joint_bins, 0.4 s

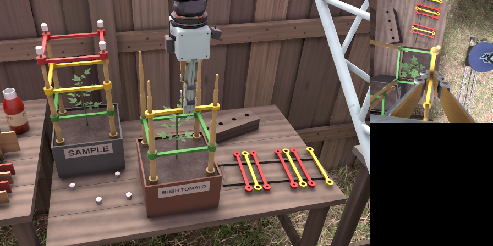R joints 50 40 90 0 51 99, 566 -644 423, -1 1 -100, -52 85 1, 10. Torso joints 166. Base. Camera 289 210 1000, 26 -77 -58, -95 -33 1

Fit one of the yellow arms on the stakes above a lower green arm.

128 136 133 128 115 128 0 128 128 128 128
